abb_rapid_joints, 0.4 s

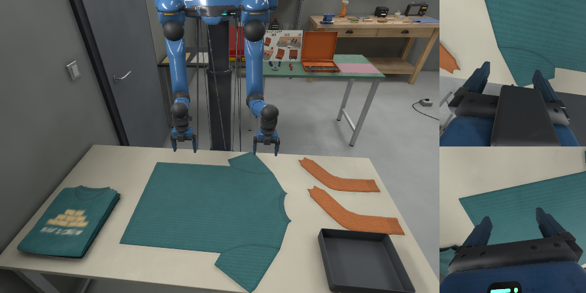R joints -14 18 96 0 -114 14, 523 -103 140, 1 0 -100, 0 100 0, 94. L joints 11 15 100 0 -114 -11, 505 301 134, 1 0 -100, 0 -100 0, 94. Torso joints 696. Base. Camera 1453 208 907, -78 -11 -62, -12 99 -3
T_ROB_R: MoveAbsJ [-14.4,18.4,95.8,-0.2,-113.5,14.3], vmax, fine, tool0;
T_ROB_R: g_MoveTo 94.0;
T_ROB_L: MoveAbsJ [11.5,14.6,100.1,0.2,-114.1,-11.4], vmax, fine, tool0;
T_ROB_L: g_MoveTo 94.0;
Set_torso [696.4];
Set_base [0.0,0.0,0.0];

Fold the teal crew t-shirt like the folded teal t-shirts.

T_ROB_R: MoveAbsJ [-7.7,12.6,101.5,-0.6,-109.0,7.5], vmax, fine, tool0;
T_ROB_R: g_MoveTo 76.9;
T_ROB_L: MoveAbsJ [8.8,4.8,110.1,0.8,-109.3,-8.5], vmax, fine, tool0;
T_ROB_L: g_MoveTo 78.0;
Set_base [0.0,-0.1,0.0];
